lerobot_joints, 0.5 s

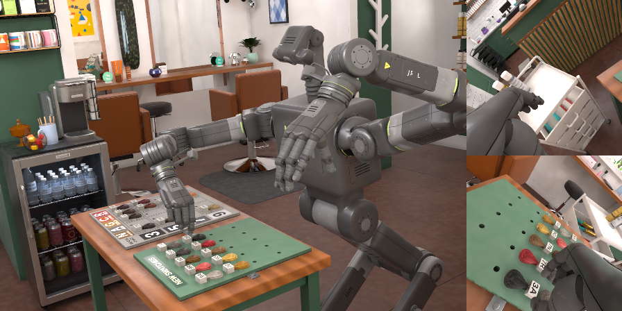R joints 85 35 -76 96 102 -67 -33, 472 -45 902, 0 0 -100, 1 100 0, 20, tips 15 23 124, 15 71 125, 6 44 74, -10 41 66, -21 39 60. L joints 3 111 30 98 105 -76 19, 440 434 1149, 0 0 -100, -100 0 0, 96, tips 15 12 123, 21 -106 124, 4 -106 125, -13 -107 122, -28 -104 102. Torso joints 226. Base. Camera 1007 1127 1430, -50 -83 -26, -84 53 -8
{"right_j1.pos": 85.2, "right_j2.pos": 35.5, "right_j3.pos": -75.7, "right_j4.pos": 96.1, "right_j5.pos": 101.6, "right_j6.pos": -67.0, "right_j7.pos": -33.2, "right_grip.pos": 21, "right_thumb_x.pos": 14.7, "right_thumb_y.pos": 22.6, "right_thumb_z.pos": 124.3, "right_index_x.pos": 15.0, "right_index_y.pos": 71.4, "right_index_z.pos": 125.4, "right_middle_x.pos": 6.2, "right_middle_y.pos": 43.5, "right_middle_z.pos": 74.1, "right_ring_x.pos": -10.2, "right_ring_y.pos": 40.6, "right_ring_z.pos": 65.6, "right_little_x.pos": -21.3, "right_little_y.pos": 38.9, "right_little_z.pos": 59.6, "left_j1.pos": 2.5, "left_j2.pos": 111.4, "left_j3.pos": 29.9, "left_j4.pos": 98.3, "left_j5.pos": 104.6, "left_j6.pos": -75.7, "left_j7.pos": 19.0, "left_grip.pos": 100, "left_thumb_x.pos": 15.0, "left_thumb_y.pos": 12.0, "left_thumb_z.pos": 123.1, "left_index_x.pos": 21.1, "left_index_y.pos": -105.6, "left_index_z.pos": 124.2, "left_middle_x.pos": 4.0, "left_middle_y.pos": -106.2, "left_middle_z.pos": 125.3, "left_ring_x.pos": -12.6, "left_ring_y.pos": -106.9, "left_ring_z.pos": 121.5, "left_little_x.pos": -28.2, "left_little_y.pos": -104.4, "left_little_z.pos": 102.2, "t1.pos": 226.1, "forward.pos": 0.0, "left.pos": 0.0, "turn_left.pos": 0.0}

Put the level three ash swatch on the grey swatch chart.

{"right_j1.pos": 82.6, "right_j2.pos": 35.4, "right_j3.pos": -76.5, "right_j4.pos": 95.7, "right_j5.pos": 99.8, "right_j6.pos": -65.1, "right_j7.pos": -34.5, "right_grip.pos": 10, "right_thumb_x.pos": 14.8, "right_thumb_y.pos": 30.2, "right_thumb_z.pos": 124.3, "right_index_x.pos": 15.2, "right_index_y.pos": 62.6, "right_index_z.pos": 125.5, "right_middle_x.pos": 6.1, "right_middle_y.pos": 43.7, "right_middle_z.pos": 74.2, "right_ring_x.pos": -10.3, "right_ring_y.pos": 40.3, "right_ring_z.pos": 65.9, "right_little_x.pos": -21.0, "right_little_y.pos": 38.8, "right_little_z.pos": 59.7, "left_j1.pos": 2.5, "left_j2.pos": 111.4, "left_j3.pos": 29.9, "left_j4.pos": 98.3, "left_j5.pos": 104.6, "left_j6.pos": -75.7, "left_j7.pos": 19.0, "left_grip.pos": 100, "left_thumb_x.pos": 15.0, "left_thumb_y.pos": 12.0, "left_thumb_z.pos": 123.1, "left_index_x.pos": 21.1, "left_index_y.pos": -105.6, "left_index_z.pos": 124.2, "left_middle_x.pos": 4.0, "left_middle_y.pos": -106.2, "left_middle_z.pos": 125.3, "left_ring_x.pos": -12.6, "left_ring_y.pos": -106.9, "left_ring_z.pos": 121.5, "left_little_x.pos": -28.2, "left_little_y.pos": -104.3, "left_little_z.pos": 102.2, "t1.pos": 226.1, "forward.pos": 0.0, "left.pos": 0.0, "turn_left.pos": 0.0}
